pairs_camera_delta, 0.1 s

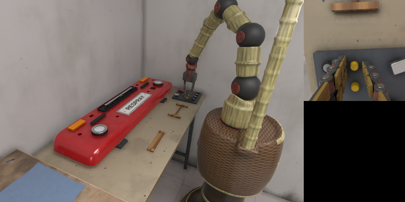R 264 -40 1475, -3 89 46, -90 -22 37, 29. Base. Camera 1471, 3 -89 -46

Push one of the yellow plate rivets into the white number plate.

position x=+0 y=+0 z=+0 rotation rx=+0.1 ry=+0.0 rz=+0.0 grip=-29 | base forward=+0 left=+0 turn_left=+0.0
